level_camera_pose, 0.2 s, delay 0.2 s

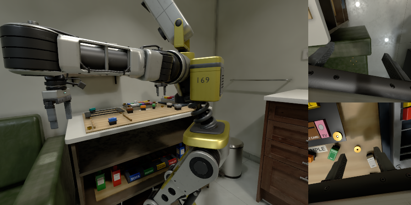R 59 153 1236, 0 100 0, 84 0 54, 63. L -364 148 514, 0 100 0, 18 0 -98, 110. Base. Camera 1075, -1 18 98, 100 4 0
R515538559500600500584500554063 L409537379500600500518500402110 B500500500

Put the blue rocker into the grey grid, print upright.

R498539535500600500584500554063
